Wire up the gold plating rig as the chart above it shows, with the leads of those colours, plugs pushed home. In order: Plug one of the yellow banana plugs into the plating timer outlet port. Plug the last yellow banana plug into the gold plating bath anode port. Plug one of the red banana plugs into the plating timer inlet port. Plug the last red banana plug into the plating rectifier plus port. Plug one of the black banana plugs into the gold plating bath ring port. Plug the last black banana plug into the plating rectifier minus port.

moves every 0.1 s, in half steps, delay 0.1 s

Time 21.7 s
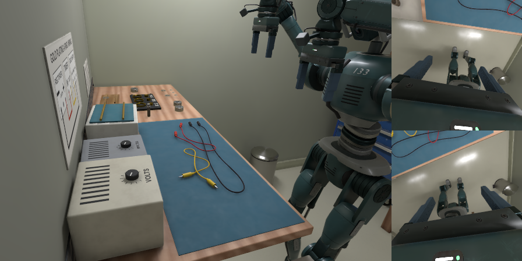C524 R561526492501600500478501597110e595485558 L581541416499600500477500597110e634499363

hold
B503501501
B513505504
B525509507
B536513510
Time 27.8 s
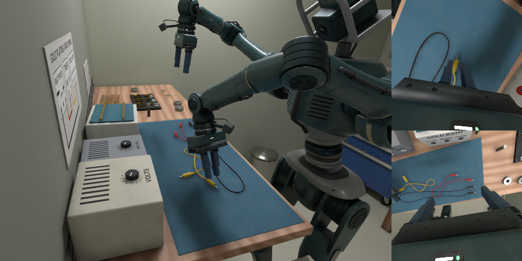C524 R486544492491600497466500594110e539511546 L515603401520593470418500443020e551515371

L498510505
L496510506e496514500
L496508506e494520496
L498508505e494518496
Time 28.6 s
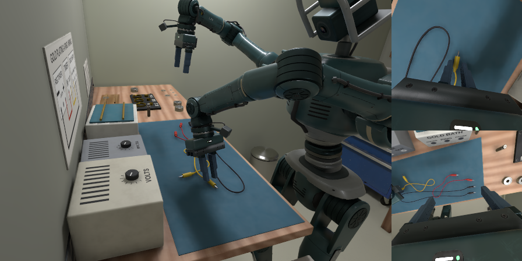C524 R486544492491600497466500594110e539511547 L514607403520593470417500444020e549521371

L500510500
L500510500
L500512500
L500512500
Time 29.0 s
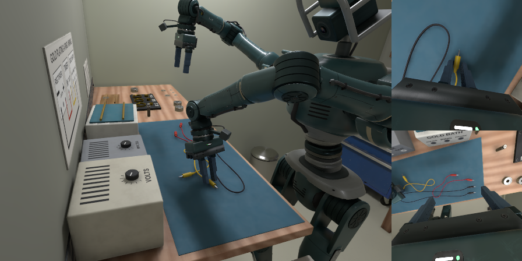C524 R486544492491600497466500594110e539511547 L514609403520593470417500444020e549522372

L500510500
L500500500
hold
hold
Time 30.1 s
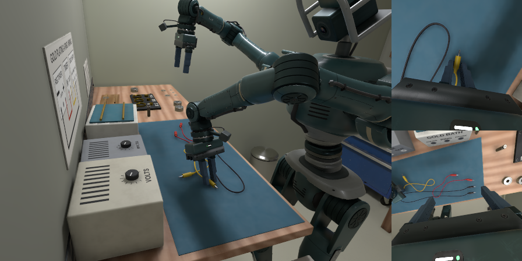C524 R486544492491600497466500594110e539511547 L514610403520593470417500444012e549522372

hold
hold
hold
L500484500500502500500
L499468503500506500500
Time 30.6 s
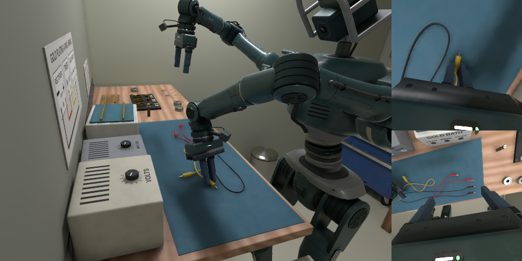C524 R486544492491600497466500594110e539511547 L514607403519593470416500445012e549522371

L493462505498516501500
L489466509498526501500
L486464513499532503500
L483464511499536503500
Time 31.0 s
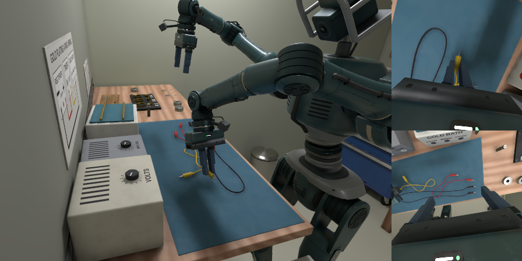C524 R486544492491600497466500594110e539511547 L512599406511593466407498463012e550517373

L483464511499536503500
L482468514497536503500
L478472516500536504500
L477476516500536504500
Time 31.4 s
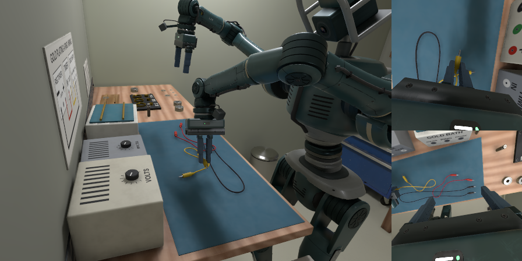C524 R486544492491600497466500594110e539511546 L508593408500593463401495487012e552513374

L475480517500534504500
L474484522500534504500
L473488522500536504500
L471492523502536504500
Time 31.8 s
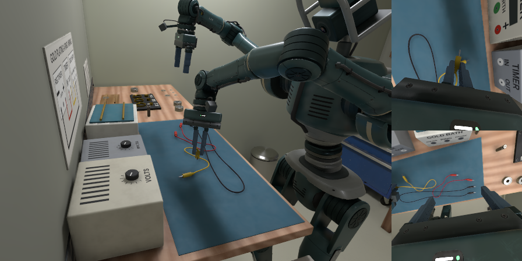C524 R486544492491600497466500594110e539511546 L502589413487593465401492515012e552511376

L467498525502536504500
L465500526502536504500
L466500527502536504500
L468500527502536504500e497504512
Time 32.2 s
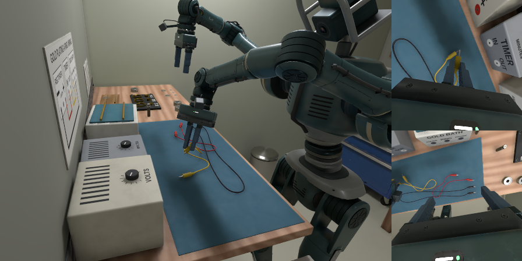C524 R486544492491600497466500594110e539511546 L495589418476593471409489541012e551513378

L468502527502536504500
L465502526502534504500
L467504525502534504500
L469506524502536504500
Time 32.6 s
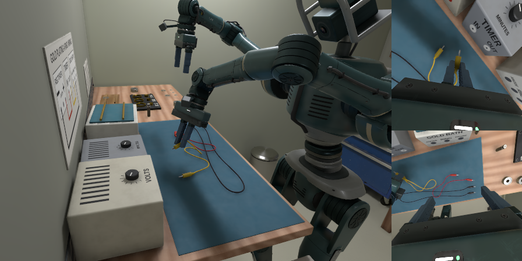C524 R486544492491600497466500594110e539511546 L487589424467592479424487563012e550515379

L471510525503536503500
L471516523503536503500
L474522520503536503500
L473528518503534503500
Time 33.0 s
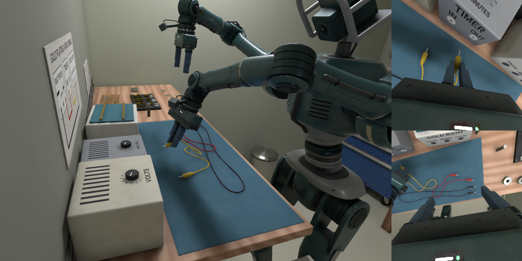C524 R486544492491600497466500594110e539511546 L481593429461591492445484582012e549520378

L467532510503532503500
L465534504503530501500
L467530499503522501500
L474522496503514501500
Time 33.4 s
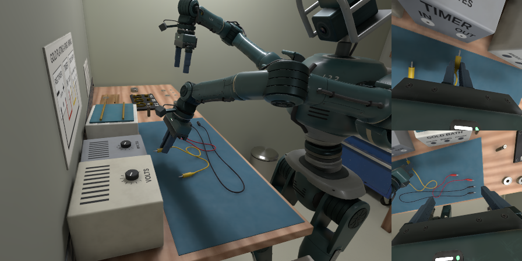C524 R486544492491600497466500594110e539511546 L474600430459591502464481591012e547528377

L486510497
L495502498500502500500
hold
hold
hold
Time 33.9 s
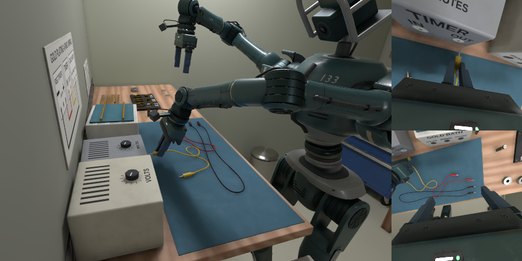C524 R486544492491600497466500594110e539511546 L472601430459591504467481592012e546530377

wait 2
L494500492
L489500483500498500500
L487500484
L487500490
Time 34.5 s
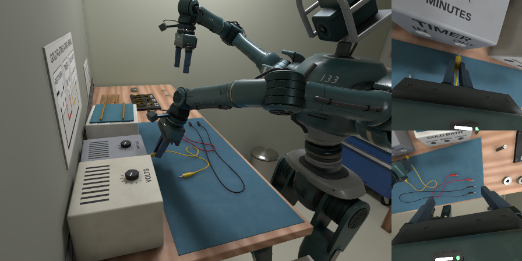C524 R486544492491600497466500594110e539511546 L470601427459591504466481592012e546531376

L487500495
L488500497
L485500495
L482500493
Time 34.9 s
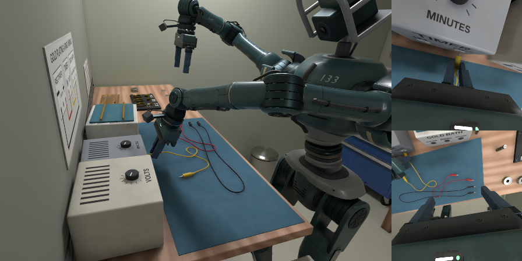C524 R486544492491600497466500594110e539511547 L467601426459591504466481592012e546533378

L479500491499500503500
L474500489
L471500488498498505500
L469500487497498508500
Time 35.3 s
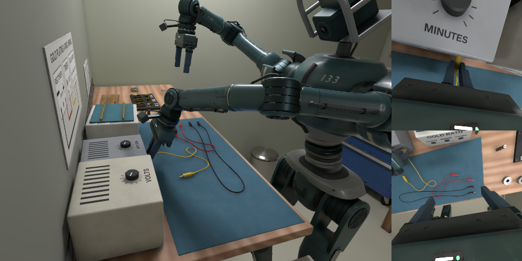C524 R486544492491600497466500594110e539511546 L464601425459591504466481592012e546536380

L475500487
L479498487
hold
hold
R496502500500500500460 L488500492
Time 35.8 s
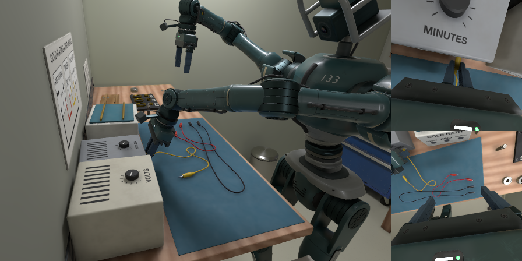C524 R486543492491600497466500594110e539511546 L463601425459591503466481592012e546536381

R496502500500500500460 L494500496499500503500
R497502499500500500460 L499500498500500500500
R499500498500500500460 L503500501500500500500
R500500500500500500460
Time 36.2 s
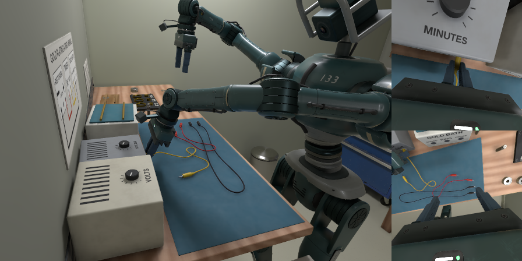C524 R486544492491600497466500594078e539511547 L463601425458591503466481592012e546535380

R500500500500500500460 L503500501500500500510
R500500500500500500460 L503500501500500500508
R500500500500500500460
hold
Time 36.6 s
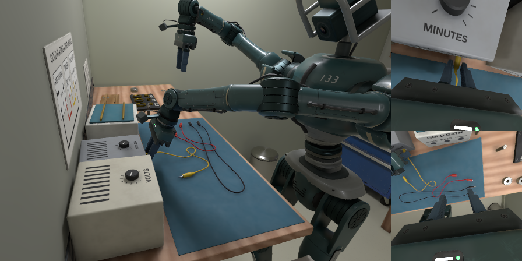C524 R486544492491600497466500594042e539511547 L463601425458591503466481592020e546535380

R499502498 L502496499
R501508487 L506484500
R504518472 L514468498
R506530452499498503500 L529448492499500498500
